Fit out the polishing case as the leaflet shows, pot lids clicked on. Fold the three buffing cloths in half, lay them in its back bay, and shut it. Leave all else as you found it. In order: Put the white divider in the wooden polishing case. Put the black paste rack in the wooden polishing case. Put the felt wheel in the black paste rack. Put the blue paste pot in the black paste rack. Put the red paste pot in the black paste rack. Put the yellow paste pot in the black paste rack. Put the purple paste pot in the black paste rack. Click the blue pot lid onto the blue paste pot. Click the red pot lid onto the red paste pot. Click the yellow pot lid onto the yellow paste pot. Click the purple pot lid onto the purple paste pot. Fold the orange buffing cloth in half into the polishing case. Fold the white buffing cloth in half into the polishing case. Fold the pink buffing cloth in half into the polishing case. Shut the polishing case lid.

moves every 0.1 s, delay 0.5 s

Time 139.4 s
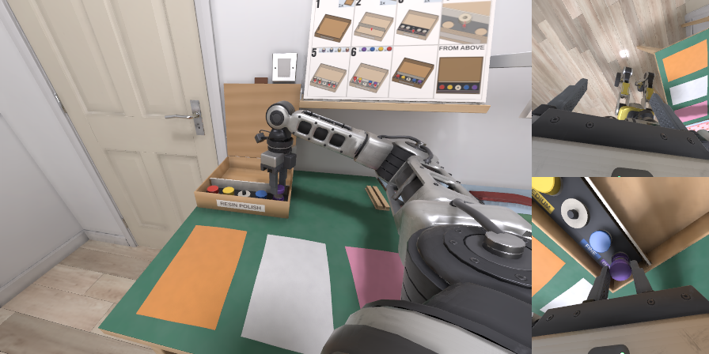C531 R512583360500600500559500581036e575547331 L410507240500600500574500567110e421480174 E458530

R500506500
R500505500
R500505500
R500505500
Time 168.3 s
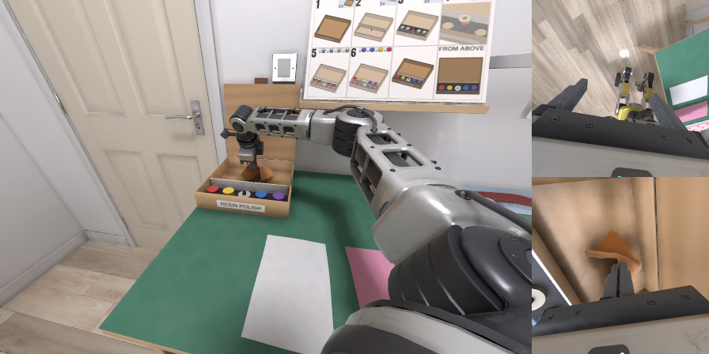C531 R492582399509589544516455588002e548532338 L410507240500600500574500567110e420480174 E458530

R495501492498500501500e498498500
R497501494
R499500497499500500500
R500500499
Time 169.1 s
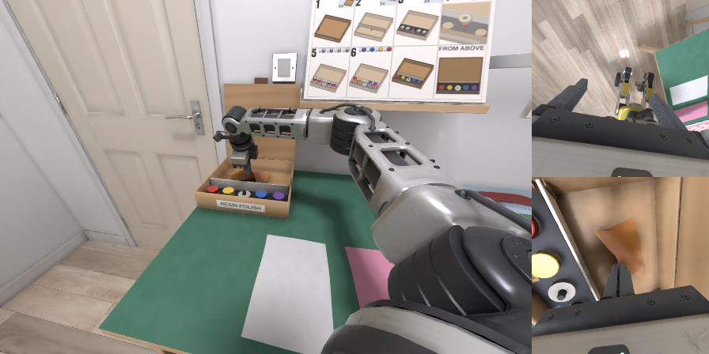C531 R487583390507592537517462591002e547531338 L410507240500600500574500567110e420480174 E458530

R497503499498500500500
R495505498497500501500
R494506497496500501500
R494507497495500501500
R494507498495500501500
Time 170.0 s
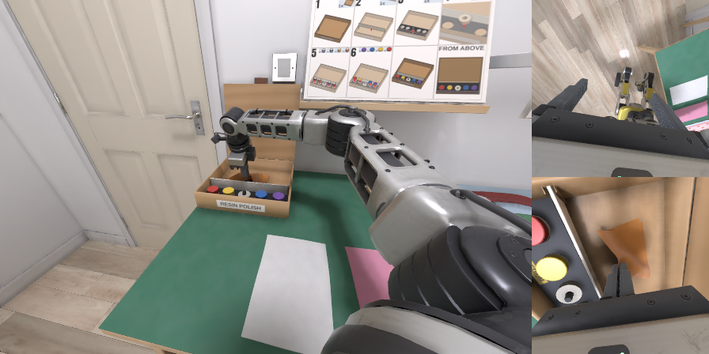C531 R484586389506595531517468593002e545532338 L410507240500600500574500567110e420480174 E458530

R499509497494500501500
R499509497494500501500
R500506498496500501500
R500504498497500501500
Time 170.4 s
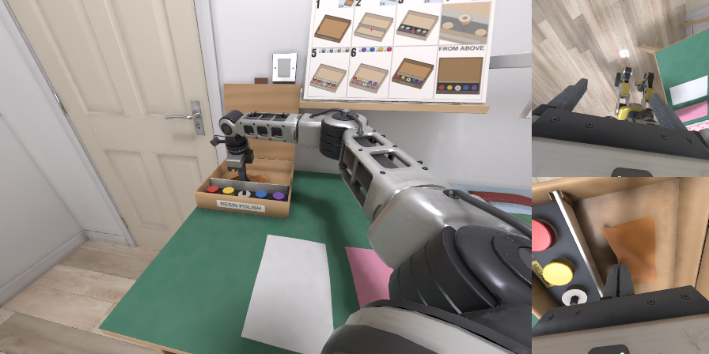C530 R482589388505597524518476595002e542533338 L410507240500600500574500567110e420480174 E458530

R500503499
R500501500
hold
hold
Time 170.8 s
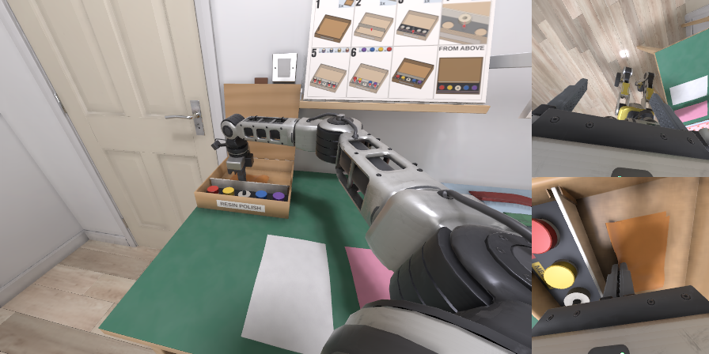C531 R482593386503599516518484597002e540536338 L410507240500600500574500567110e420480174 E458530

hold
R500500500500500500513
hold
hold
hold
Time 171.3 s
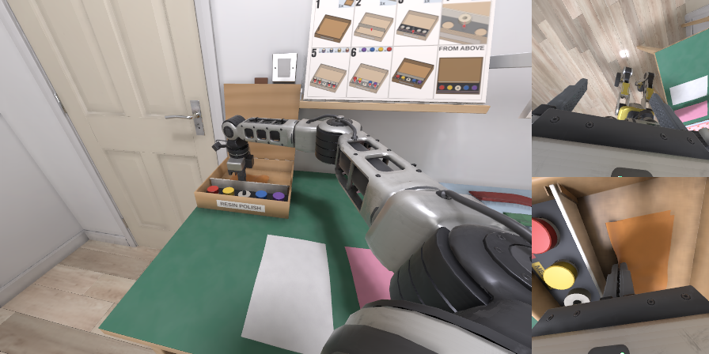C531 R482594386503599514518486597002e540536338 L410507240500600500574500567110e420480174 E458530

hold
hold
R500499500
R500495500
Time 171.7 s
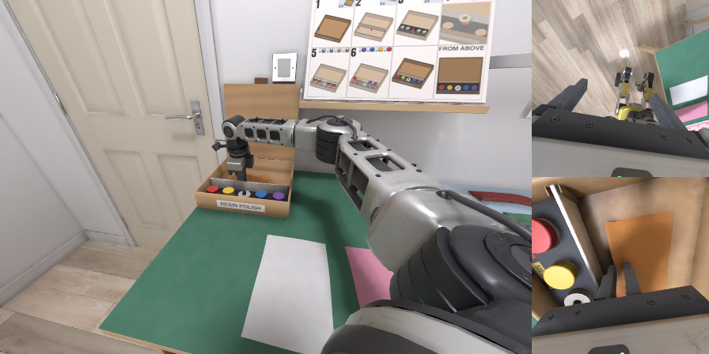C531 R482594386503599514518486597015e540536338 L410507240500600500574500567110e420480174 E458530

R500490501
R500485501
R500481501
R500479501
R501479500500500500503
R502479499
R503477498499500500508e501488498
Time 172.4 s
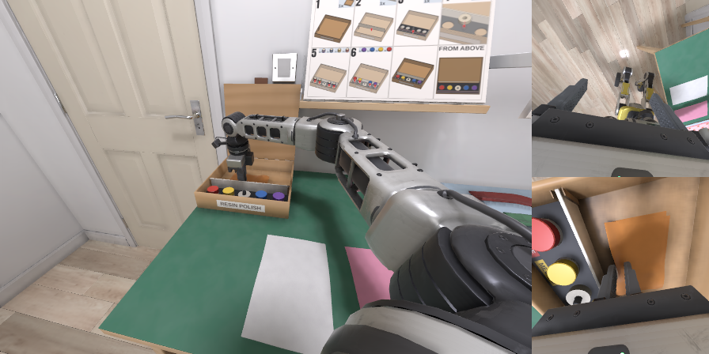C531 R482591386503599514518486597015e540535338 L410507240500600500574500567110e420480174 E458530

R506475494497500500500e503486498
R508473491497500500504
R507478492497500501500
R505485494
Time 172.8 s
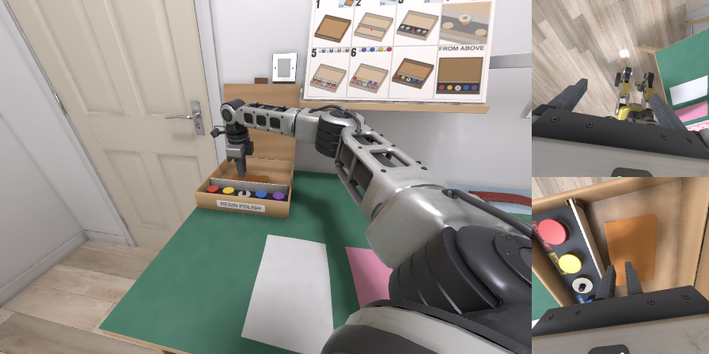C531 R482582386503599514518486597018e540532338 L410507240500600500574500567110e420480174 E458530

R502493497499500500500
hold
R500500500
hold
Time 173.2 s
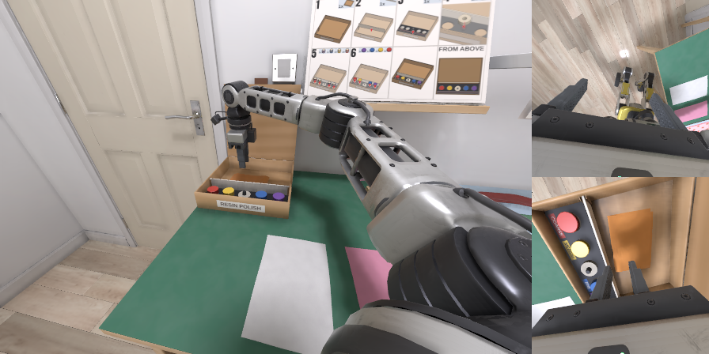C530 R485571384502599511518489598030e542527337 L410507240500600500574500567110e420480174 E458530

hold
hold
R506499492499500500508
R512497483499500500521
R518495474499500500500
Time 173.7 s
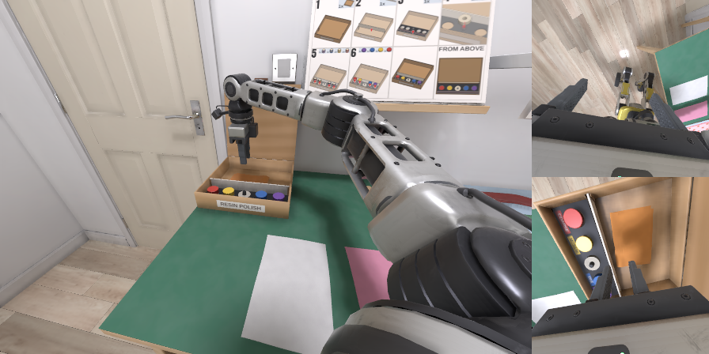C531 R486568382502600509518491598030e543526337 L410507240500600500574500567110e420480174 E458530

R522495468498500500513
R524495465497500500500
R524494465497500500514e533501492
R524494465497500500500e531501491
R524494465497500501513e531504490
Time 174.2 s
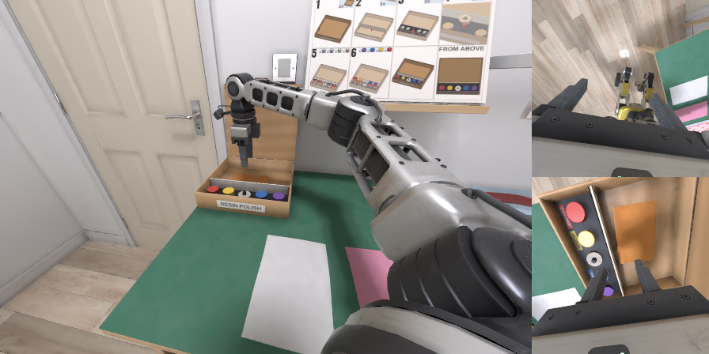C531 R488567379502600508518492598051e547526337 L410507240500600500574500567110e420480174 E458530

R524495465
R523495465498500500513
R523494464497500500500
R523494466497500500506
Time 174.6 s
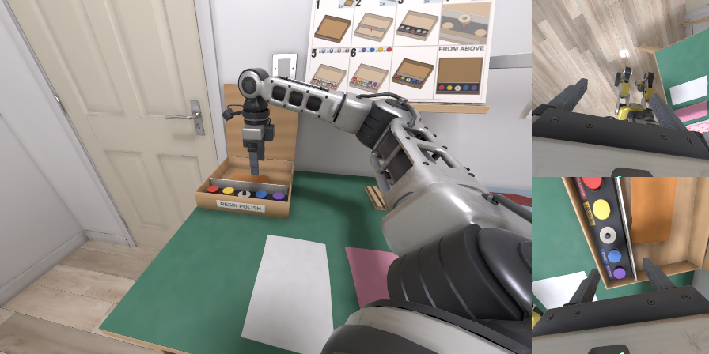C531 R498565364501600506518494598078e562527334 L410507240500600500574500567110e420480174 E458530

R519496473
R513497482498500500500
R506498491
hold
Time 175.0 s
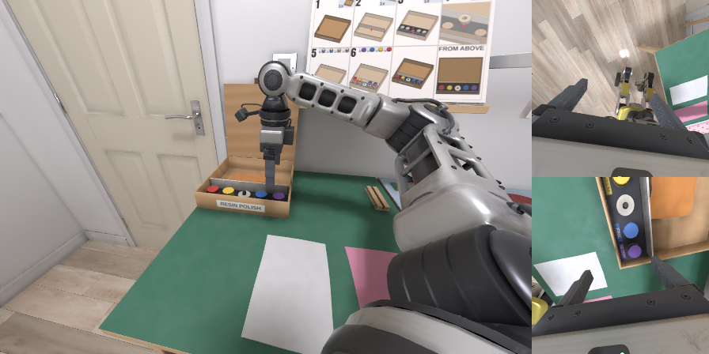C531 R509562348500600503518497598104e575529330 L410507240500600500574500567110e420480174 E458530

hold
hold
B500500498
B500500493
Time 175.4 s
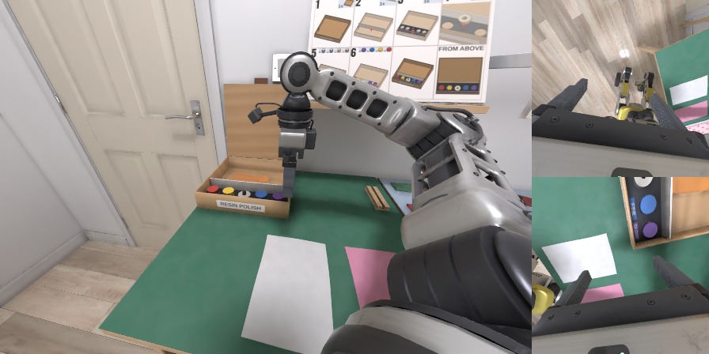C530 R517560337500600501518499598110e583532325 L410507240500600500574500567110e420480174 E458530

B500500485
B499500477
R501500500 B499500469
B499500461
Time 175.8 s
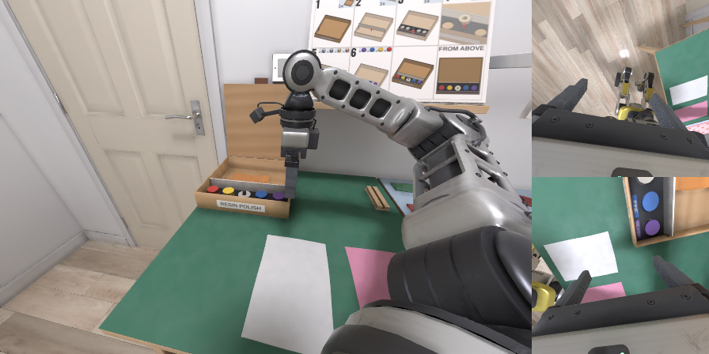C531 R517560336500600500518500598110e583532325 L410507240500600500574500567110e420480174 E458530

L500500501 B499500455
B499500449
B499500442
B499500437
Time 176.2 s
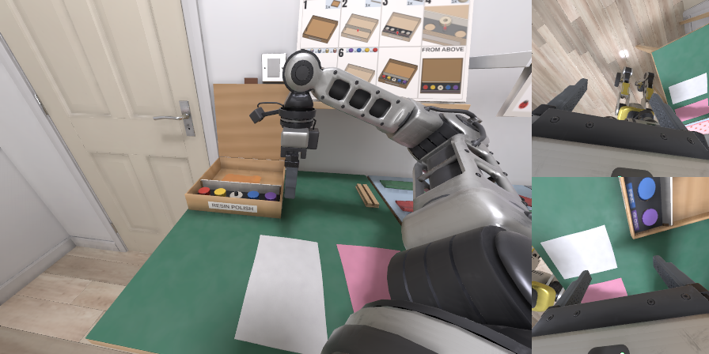C531 R517560336500600500518500598110e582532326 L410507240500600500574500567110e421480173 E458530

R501500500 B499500433
B498500428
L500500501 B498500425
B498500422
